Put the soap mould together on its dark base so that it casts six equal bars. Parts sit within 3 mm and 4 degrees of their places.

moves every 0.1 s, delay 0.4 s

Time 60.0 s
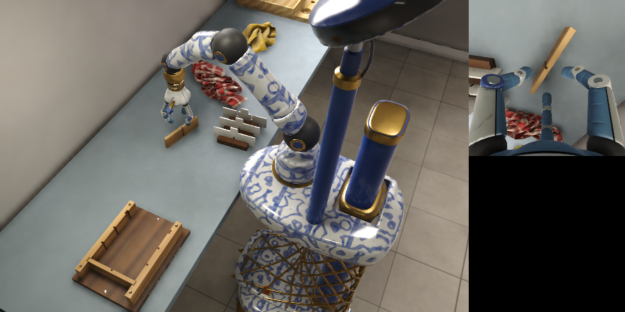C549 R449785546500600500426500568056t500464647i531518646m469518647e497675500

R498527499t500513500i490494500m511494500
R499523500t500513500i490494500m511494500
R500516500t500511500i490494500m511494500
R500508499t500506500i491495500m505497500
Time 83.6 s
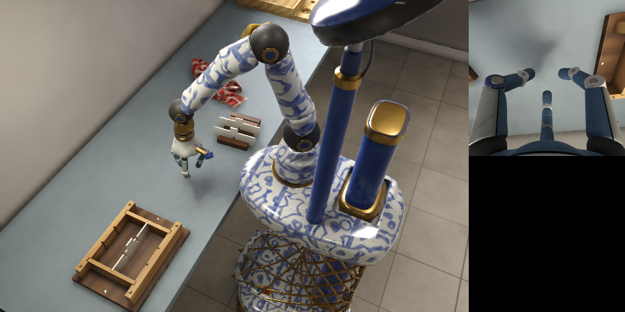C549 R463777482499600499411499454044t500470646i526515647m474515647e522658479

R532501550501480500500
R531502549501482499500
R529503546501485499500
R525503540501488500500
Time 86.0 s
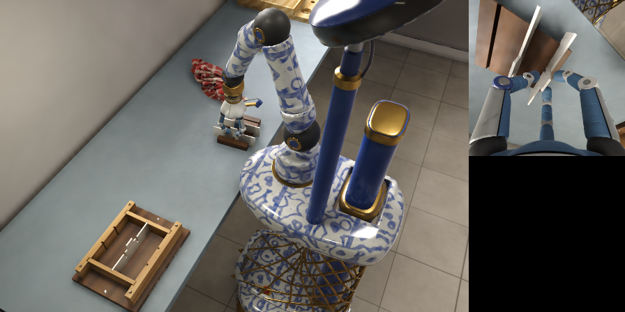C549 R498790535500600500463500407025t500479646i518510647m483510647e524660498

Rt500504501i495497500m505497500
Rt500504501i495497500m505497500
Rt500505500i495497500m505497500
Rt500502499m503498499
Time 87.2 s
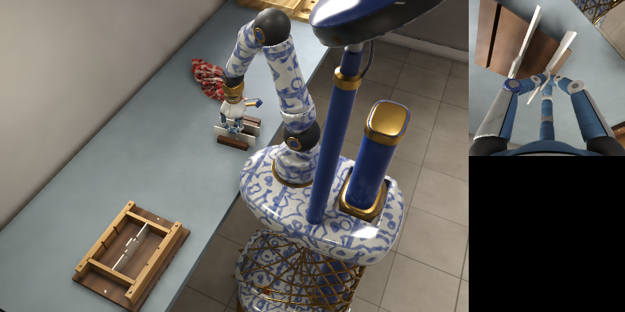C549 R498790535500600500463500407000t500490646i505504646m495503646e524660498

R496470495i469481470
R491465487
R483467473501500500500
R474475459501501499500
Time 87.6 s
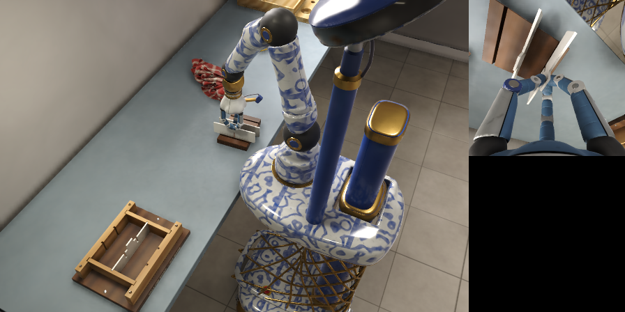C549 R498784536500600500463500407000t500490646i505504646m495504646e528658495

R468486451
R466494448500501500500
R465499446500501500500
R465501446
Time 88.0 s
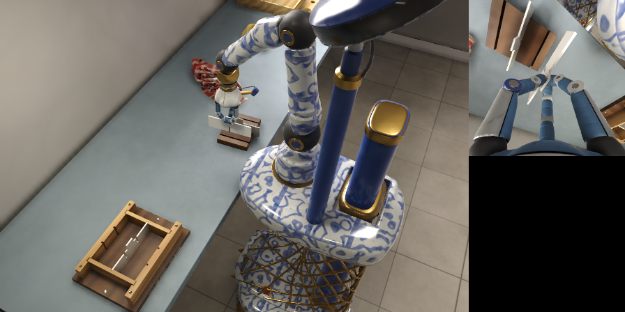C549 R494771529500600501463501407000t500490646i505504646m495504646e539655487

R465501445499502500500
R465501445499502500500
R465501446500502500500
R464501446
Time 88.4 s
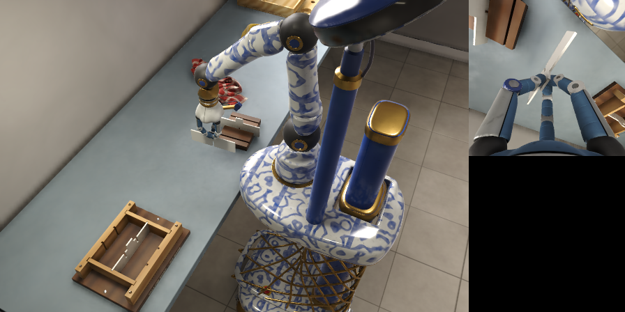C549 R478767504501600503462503408000t500490646i505504646m495504646e539654483

R464501445500501500500
R464501445
R464501445499501501500
R464501446499502501500
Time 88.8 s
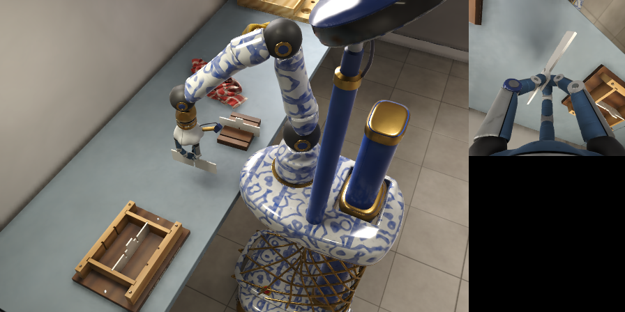C549 R463767481502600503459504409000t500490646i505504646m495504646e529656481

R464501446500502500500
R465502446e467523473
R466504447
R468506451500501501500
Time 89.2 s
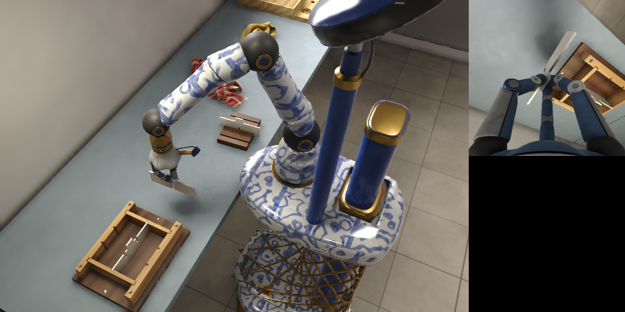C549 R447767458502600504458504410000t500490646i505504646m495504646e515661475

R473509459
R479511467
R485510478
R490508487
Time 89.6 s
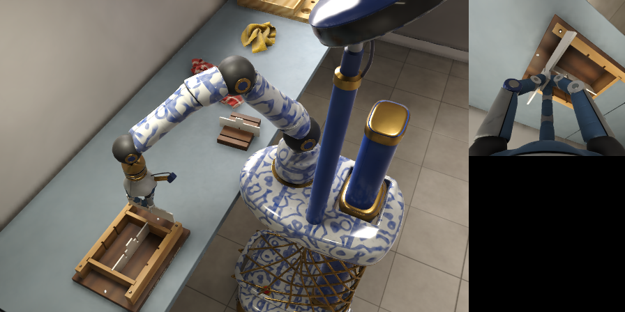C549 R432768435503600504456505410000t500490646i505504646m495504646e501671464

R495505494
R498502497
hold
hold
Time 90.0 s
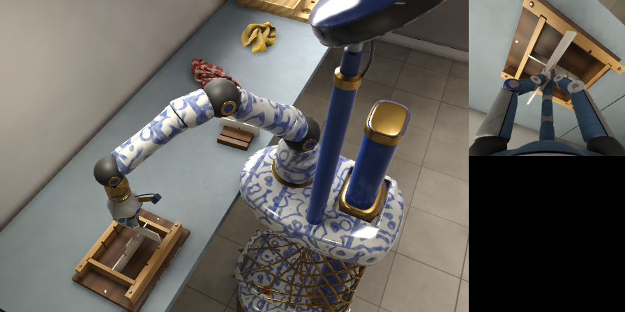C549 R424771422503600505455505411000t500490646i505504646m495504646e491682456

hold
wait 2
R500501501499500501500
R500502501498500501500
R500502502497500502500
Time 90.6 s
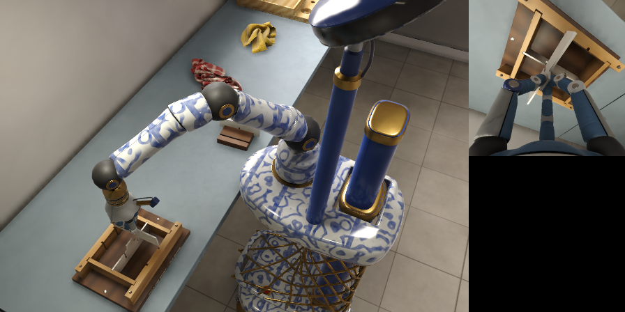C549 R423772421502600504455505411000t500490646i505504646m495504646e490684455

R500502502497500502500
R501503501
R501504500
R500505500
R500505500
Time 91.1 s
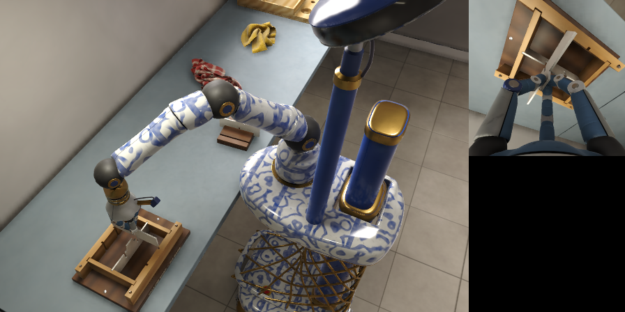C549 R423773421501600502455503411000t500490646i505504646m495504646e491682456

R500505500
R500505500
R500505500
R500505500
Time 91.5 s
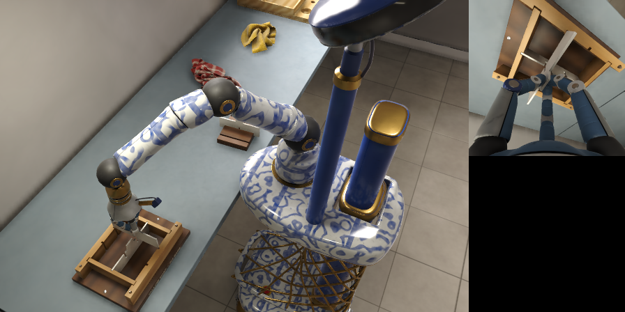C549 R423775422500600500455500411000t500490646i505504646m495504646e491682456

R500505500
R501505500
R501504501
R500504501
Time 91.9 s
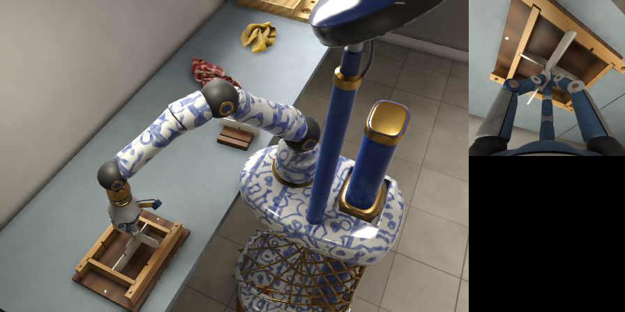C549 R423777421500600500455500411000t500490646i505504646m495504646e490683456

R500505500
R500506500
R500505500
R500505500
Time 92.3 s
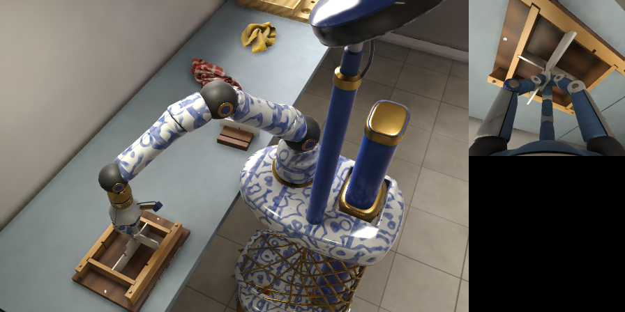C549 R423780421500600500455500411000t500490646i505504646m495504646e489684456

R500505500
R500505500
R500505500
R500505501
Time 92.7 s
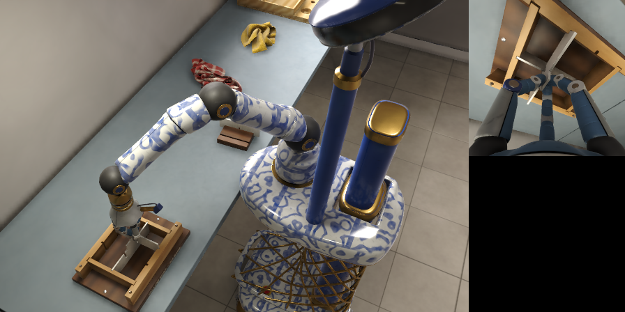C549 R423782422500600500455500411000t500490646i505504646m495504646e489685456

R501504501
R501504500
R500505500
R500506500
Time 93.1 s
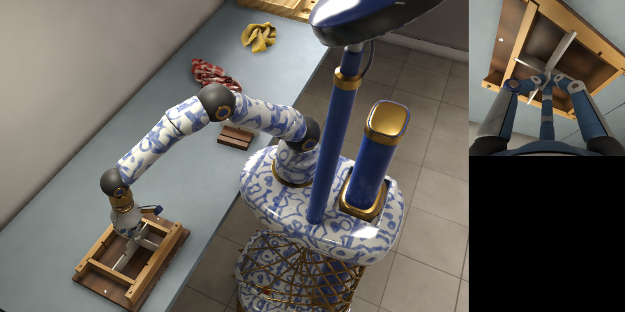C549 R423784421500600500455500411000t500490646i505504646m495504646e488686455

R500505500
R500504500
hold
hold
